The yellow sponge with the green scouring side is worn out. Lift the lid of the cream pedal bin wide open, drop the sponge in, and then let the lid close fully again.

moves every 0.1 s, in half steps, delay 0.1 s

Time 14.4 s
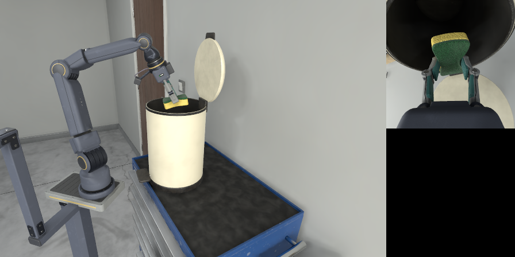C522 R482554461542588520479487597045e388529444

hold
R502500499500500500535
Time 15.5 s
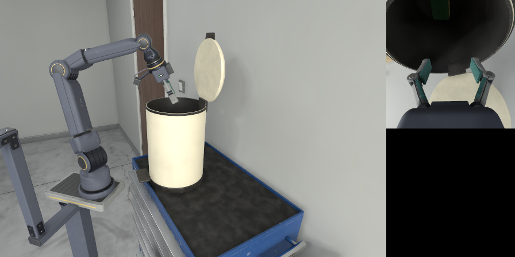C522 R482554461542588521478488597080e388530444

hold
hold
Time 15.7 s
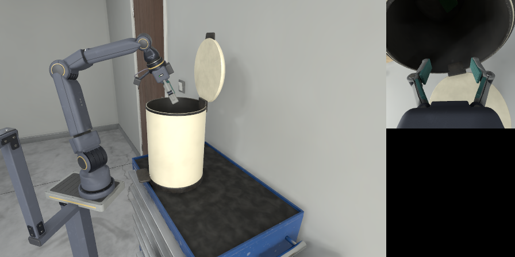C522 R482554461542588521478488597080e388530444

hold
R500498500
R501498502
R502494512499504496500
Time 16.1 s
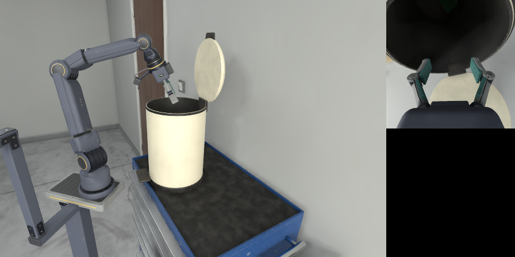C522 R482554461542588521478488597080e388530444

R505486527498510491500
R506472547497516487500
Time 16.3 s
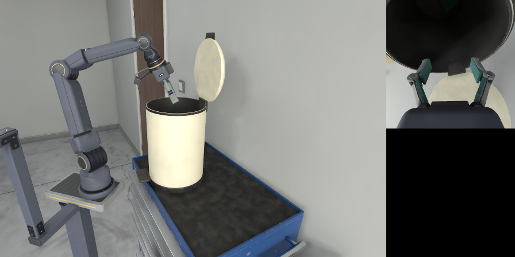C522 R482553462543588520479488597080e388530444

R510462565497522481500e494514539
R511458572496524477500e497518552
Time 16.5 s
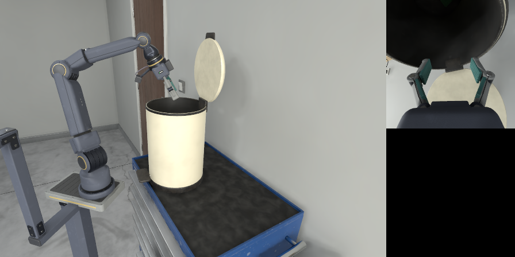C522 R483550467548586516484490598080e387530446

R512456573497524474500
R516454572497524474500
